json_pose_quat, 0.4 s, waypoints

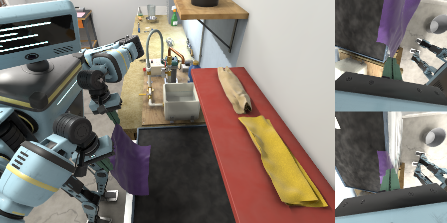R 364 -265 180, 22 9 -97, -91 -35 -24, 2. L 328 -50 180, 24 3 -97, -96 -14 -25, 1. Base. Camera 590 -599 746, -6 74 -67, 100 9 0
{"right": {"position": [0.364, -0.265, 0.180], "rotation": [0.099, -0.819, 0.561, -0.068], "gripper": 0.002}, "left": {"position": [0.328, -0.050, 0.180], "rotation": [0.093, -0.751, 0.648, -0.083], "gripper": 0.001}, "base": [0.000, 0.000, 0.000]}

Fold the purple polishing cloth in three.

{"right": {"position": [0.362, -0.265, 0.180], "rotation": [0.097, -0.819, 0.561, -0.067], "gripper": 0.000}, "left": {"position": [0.327, -0.050, 0.180], "rotation": [0.089, -0.752, 0.648, -0.079], "gripper": 0.000}}
